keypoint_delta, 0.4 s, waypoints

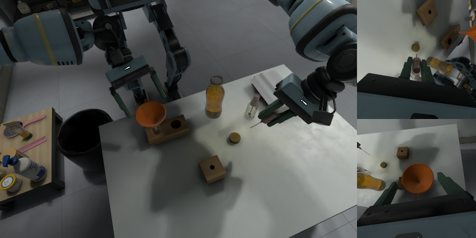R -126 412 343, 40 70 -58, -82 0 -57, 104. L 207 437 293, -50 86 6, -73 -46 51, 23. Base. Camera 565, -6 82 57, 100 8 0

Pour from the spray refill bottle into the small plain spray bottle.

R538483549516477497524479486 L500500500507505495493496505 B500500500
